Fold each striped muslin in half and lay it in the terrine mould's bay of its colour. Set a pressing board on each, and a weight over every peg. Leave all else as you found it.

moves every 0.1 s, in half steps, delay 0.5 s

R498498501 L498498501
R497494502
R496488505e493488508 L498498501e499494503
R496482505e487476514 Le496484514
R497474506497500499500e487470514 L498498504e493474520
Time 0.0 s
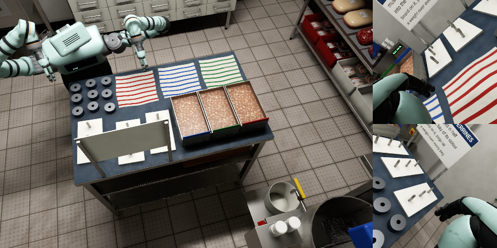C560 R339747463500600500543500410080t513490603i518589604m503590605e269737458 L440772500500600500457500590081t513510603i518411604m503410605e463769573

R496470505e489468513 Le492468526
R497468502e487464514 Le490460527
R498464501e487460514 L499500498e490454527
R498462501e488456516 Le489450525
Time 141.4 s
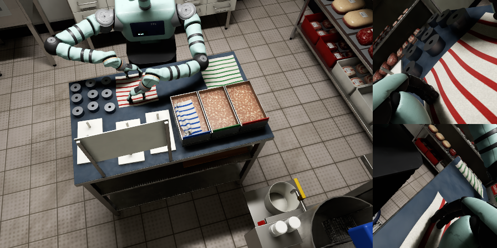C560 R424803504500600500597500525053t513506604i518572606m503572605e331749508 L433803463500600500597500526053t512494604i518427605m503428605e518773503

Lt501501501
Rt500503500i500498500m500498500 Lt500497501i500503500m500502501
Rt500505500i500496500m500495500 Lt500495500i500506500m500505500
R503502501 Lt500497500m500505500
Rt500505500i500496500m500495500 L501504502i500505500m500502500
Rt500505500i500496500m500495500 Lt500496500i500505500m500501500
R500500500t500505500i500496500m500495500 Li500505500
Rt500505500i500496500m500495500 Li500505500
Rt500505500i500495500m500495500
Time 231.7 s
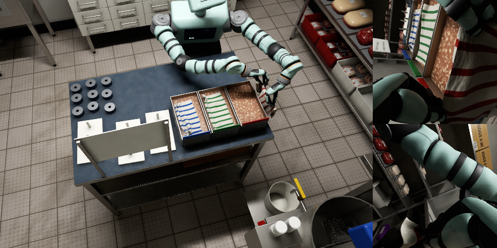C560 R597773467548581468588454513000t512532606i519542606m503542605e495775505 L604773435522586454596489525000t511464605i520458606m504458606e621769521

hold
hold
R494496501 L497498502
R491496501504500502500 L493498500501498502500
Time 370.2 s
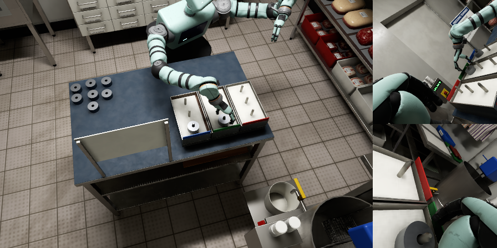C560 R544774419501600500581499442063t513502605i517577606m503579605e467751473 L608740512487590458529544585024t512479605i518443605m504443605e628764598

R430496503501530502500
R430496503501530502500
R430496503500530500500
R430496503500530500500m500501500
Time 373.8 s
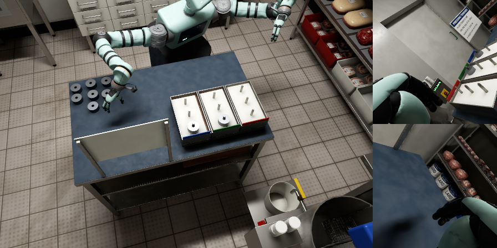C560 R408782438500600500421500439069t513498605i518580606m503580605e390748518 L607740512487590459529544585024t512479605i518443605m504443605e628764597

R448526518498508501500e494508517
R462530515i500499500m500499500e495510512
R475532510501502502500e497510506
R485530506t500501500i500499500
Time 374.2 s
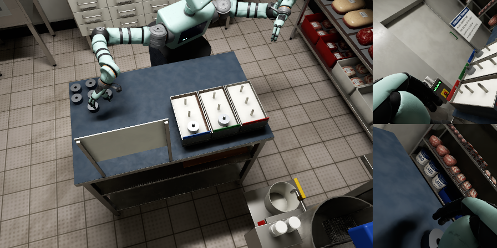C560 R387787446500600500412500453069t513498605i518581606m503580605e385751530 L607740512487590459529544585024t512479605i518443605m504443605e628764597

R493526504t500505500i500498500m500498500
R499520503t500501500i500499500m500499500
R499514503
R499506503
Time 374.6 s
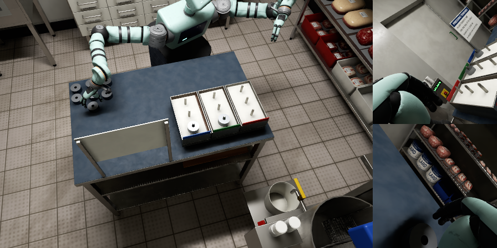C560 R377794450500600500410500457069t513498605i518580606m503580605e384753534 L607739512487590459529544585024t512479605i518443605m504443605e628764597

hold
R501498502
hold
hold
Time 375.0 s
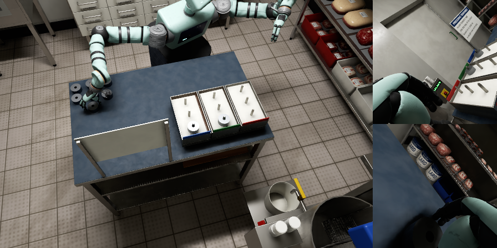C560 R375800450499600501409500458065t513501605i518579606m503579605e384753535 L607739512487590459529544585024t512479605i518443605m504443605e628764597

hold
hold
R501496502
R503496501
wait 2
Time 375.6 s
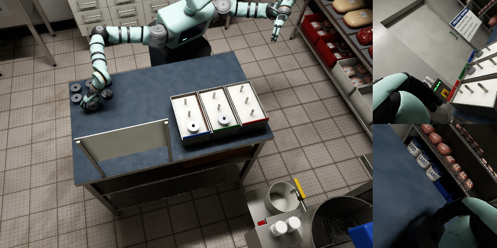C560 R375801450499600501409500458066t513500605i518579606m503579605e384753535 L607739512487590459529544585024t512479605i518443605m504443605e628764597

hold
Rt500505500i500496500m500494500
Rt500511500i500490500m500488500
Rt500511500i500489500m500488500
Rt500511500i500490500m500488500
Rt500504500i500499500m500499500
R502496503t501516498i500492499m501496499
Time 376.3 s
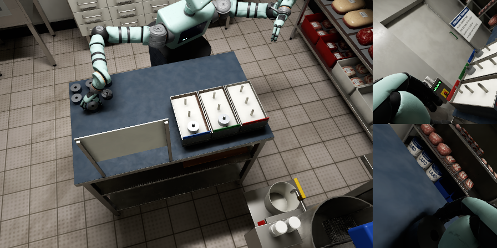C560 R376801450499600501409500458064t513501605i518578606m503577605e384753534 L607739512487590459529544585024t512479605i518443605m504443605e628764597

Rt502527495i499485498m501492498
Rt502530494i499481497m500489497
Rt502531493i499479496m500486497
hold
hold
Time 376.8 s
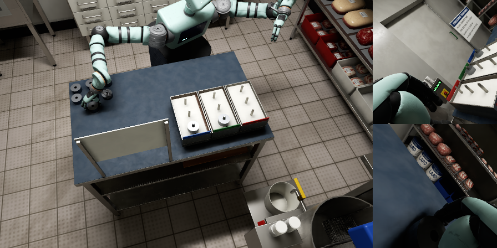C560 R376801450499600501409500458050t513507605i518571606m503570606e384753534 L607739512487590459529543585024t512479605i518443605m504443605e628764597

Rt501531493
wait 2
R499492503
R501488502
R502480503
R502472503
R509466499
R519460496500498500500e502498487
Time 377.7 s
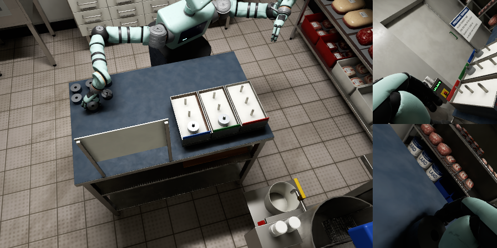C560 R376801450500600501409500458048t513509605i518570605m503569605e384753534 L607739512487590459529543585024t512479605i518443605m504443605e628764597

R532458491500494500500
R543460487499494498500
R557466483500492500500
R570468478498490501500
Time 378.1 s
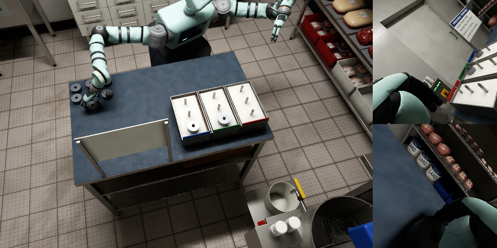C560 R376798450500600501409500458048t513509605i518569605m503569605e384752534 L607739512487590459529543585024t512479605i518443605m504443605e628764597

R576470475498490501500e515492454
R580472475500490500500e518496448
R582472474499488498500
R582472474499488498500
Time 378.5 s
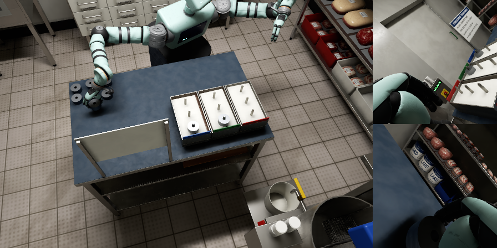C560 R384791447500600501411500454048t513509605i518569605m503569605e385750530 L607739512487590459529543585024t512479605i518443605m504443605e628764597

R580472475500490500500
R580472475500488500500
R582472478499486498500
R581474481499484498500
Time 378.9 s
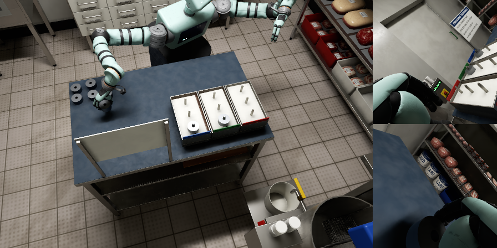C560 R401786440499600500415500447048t513509605i518569605m503569605e389748520 L607740512487590459529543585024t512479605i518443605m504443605e628764597

R582474485500482500500
R583474492500480500500
R582474499499478498500
R583474503499474498500
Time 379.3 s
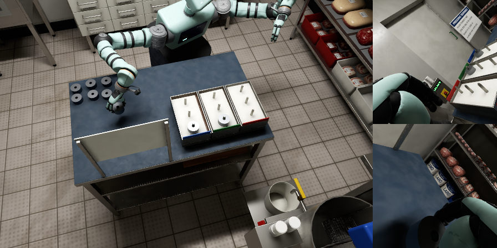C560 R419781434500600500420500439048t513509605i518569605m503569605e395746508 L607739512487590459529543585024t512479605i518443605m504443605e628764597

R584474505499472498500
R584474505500472500500
R582474506500472500500e539490468
R583474508499472498500
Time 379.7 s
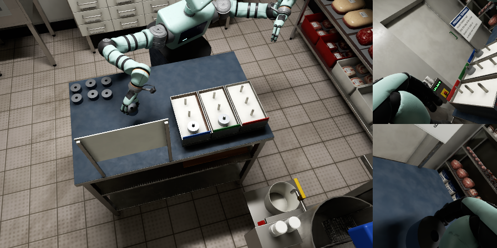C560 R438777430500600500430500429048t513509605i518569605m503569605e402746499 L607740512487590459529543585024t512479605i518443605m504443605e628764597

R584474509499472498500
R583478508500472500500
R581482509500472500500
R580484511499472498500
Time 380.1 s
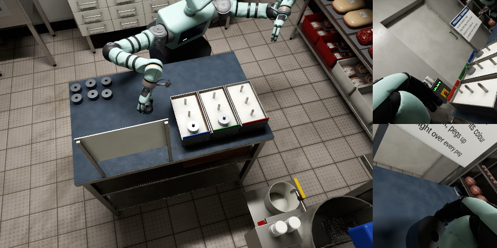C560 R457772431500600500447500415048t513509605i518569605m503569605e409744492 L607739512487590459529543585024t512479605i518443605m504443605e628764597

R581486516499472498500
R579490517499472498500
R579492517499472498500
R579494517500472500500
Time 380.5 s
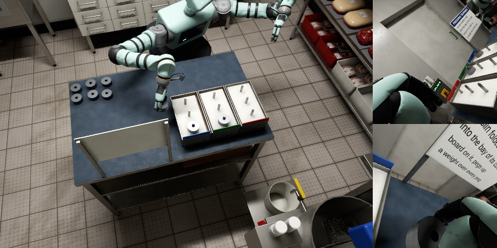C560 R473769431500600500464500407048t513509605i518569605m503569605e416743488 L608739512487590459529543585024t512479605i518443605m504443605e628764597

R579494517500472500500
R579494517499472498500
R579494517499472498500
R579494517499472498500
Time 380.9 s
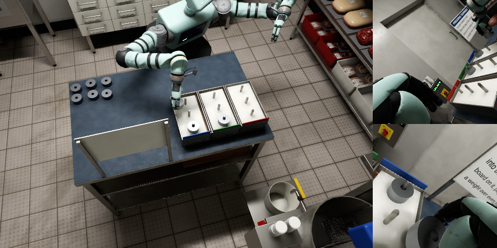C560 R494767434500600500488500401048t513509605i518569605m503569605e428742481 L608740512487590459529543585024t512479605i518443605m504443605e628764598

R577494518499472498500
R577492518500472500500
R579492517500472500500
R579494517499472498500
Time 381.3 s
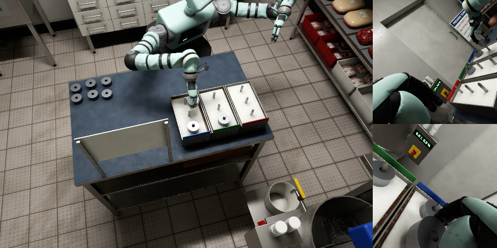C560 R512767437500600500510500400048t513509605i518569605m503569605e440743477 L608740512487590459529543585024t512479605i518443605m504443605e628764598

R577494518499472498500
R576494516499472498500
R573494515499474498500
R568496514499478498500
